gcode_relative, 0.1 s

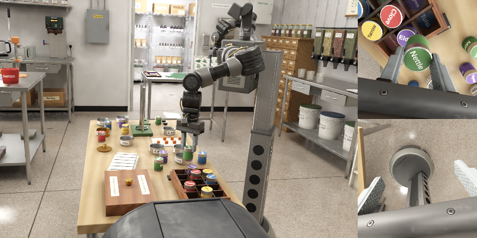R 319 -379 382, 0 0 -100, -48 -88 0, 110. L 94 660 147, 0 0 -100, 99 -15 0, 40. Base. Camera -357 1881 625, 37 -89 -26, -92 -40 6

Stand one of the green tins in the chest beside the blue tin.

T2 G91 G1 X-20.1 Y12.9 Z-0.1 A0.0 B0.0 C0.0 S32.6
